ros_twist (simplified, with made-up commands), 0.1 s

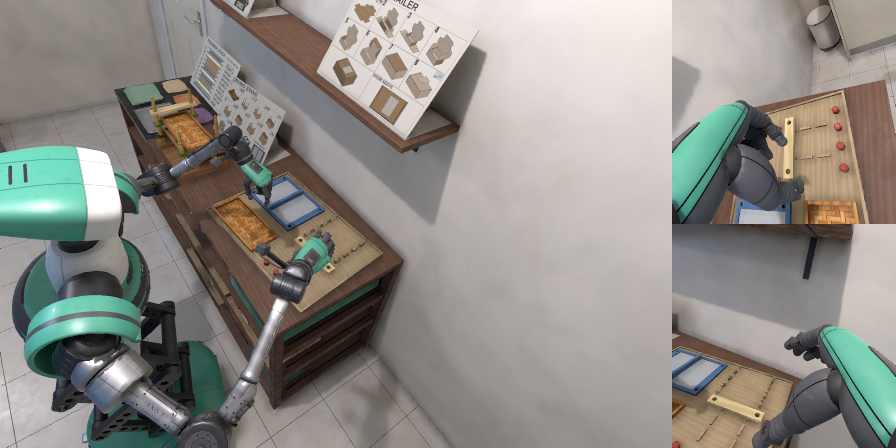R 531 -55 393, 10 64 -76, 84 36 41, 96, tips 15 -12 123, 21 106 124, 4 106 125, -13 107 122, -28 104 102. L 462 244 315, -2 -3 -100, -71 71 0, 27, tips 14 -18 124, 15 -75 126, 6 -43 74, -10 -40 66, -21 -39 60. Base. Camera 289 -664 1191, 32 61 -72, 93 -34 12

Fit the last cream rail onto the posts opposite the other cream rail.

right_twist: {linear: {x: 0.000, y: 0.000, z: 0.000}, angular: {x: 0.00, y: 0.00, z: 0.00}}
right_gripper: {position: 0.096}
right_thumb: {thumb_x: 0.000, thumb_y: 0.000, thumb_z: 0.000}
right_index: {index_x: 0.000, index_y: 0.000, index_z: 0.000}
right_middle: {middle_x: 0.000, middle_y: 0.000, middle_z: 0.000}
right_ring: {ring_x: 0.000, ring_y: 0.000, ring_z: 0.000}
right_little: {little_x: 0.000, little_y: 0.000, little_z: 0.000}
left_twist: {linear: {x: 0.054, y: -0.008, z: -0.003}, angular: {x: 0.00, y: 0.00, z: 0.26}}
left_gripper: {position: 0.025}
left_thumb: {thumb_x: 0.009, thumb_y: -0.013, thumb_z: 0.000}
left_index: {index_x: 0.011, index_y: 0.026, index_z: -0.010}
left_middle: {middle_x: 0.000, middle_y: 0.000, middle_z: 0.000}
left_ring: {ring_x: 0.000, ring_y: 0.000, ring_z: 0.000}
left_little: {little_x: 0.000, little_y: 0.000, little_z: 0.000}
cmd_vel: {linear: {x: 0.000, y: 0.000}, angular: {z: 0.00}}
